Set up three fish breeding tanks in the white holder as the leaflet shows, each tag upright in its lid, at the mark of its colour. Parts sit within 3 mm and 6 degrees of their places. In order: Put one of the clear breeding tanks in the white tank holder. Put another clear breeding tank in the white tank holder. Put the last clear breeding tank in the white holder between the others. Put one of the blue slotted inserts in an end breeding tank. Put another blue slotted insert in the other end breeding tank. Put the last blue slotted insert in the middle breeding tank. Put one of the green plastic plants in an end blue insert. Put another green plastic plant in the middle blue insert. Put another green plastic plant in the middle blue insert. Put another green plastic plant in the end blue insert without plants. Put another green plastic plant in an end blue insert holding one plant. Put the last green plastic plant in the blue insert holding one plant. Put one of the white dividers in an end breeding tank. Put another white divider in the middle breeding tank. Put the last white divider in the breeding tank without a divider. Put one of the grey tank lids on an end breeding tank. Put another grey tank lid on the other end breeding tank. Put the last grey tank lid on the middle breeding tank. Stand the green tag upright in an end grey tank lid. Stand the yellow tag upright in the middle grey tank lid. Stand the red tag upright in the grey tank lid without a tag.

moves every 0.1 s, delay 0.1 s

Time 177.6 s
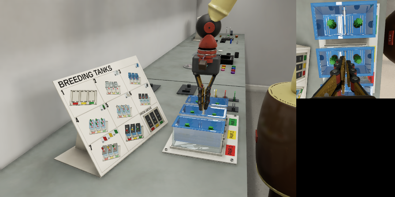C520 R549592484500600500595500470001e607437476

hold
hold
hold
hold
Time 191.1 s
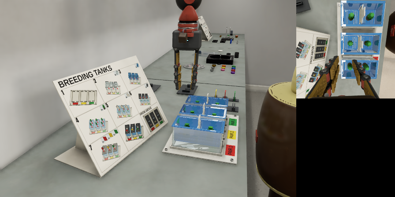C520 R528569485500600499597500476036e607433476

R479502559501496500500
R480504559501495500500
R479504559501495501500
R479504560501496501500
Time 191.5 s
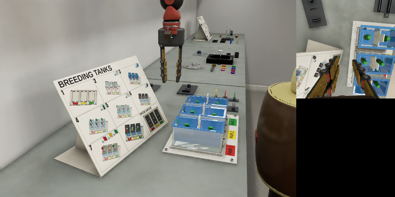C520 R519571506501600499598499481036e599436483

R479504560501496501500
R479505560501495500500
R479505559501496500500
R479509558501496501500
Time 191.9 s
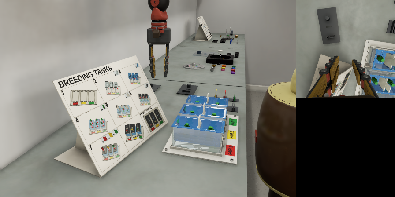C520 R507573535501600498599499488036e586445498

R480515557501496501500
R482524553501496501500
R483533547502497501500
R487540536502497501500
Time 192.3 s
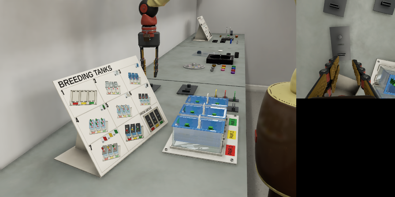C520 R498583557501600499600499494036e575459512

R492543523
R497537512501499501500
R500528504501499501500
R501515500
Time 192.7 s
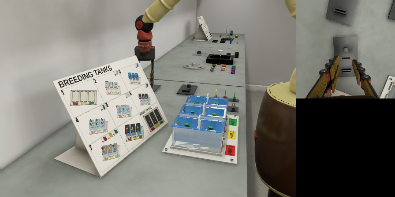C520 R495599564501600499600499496036e568470518

hold
hold
hold
hold
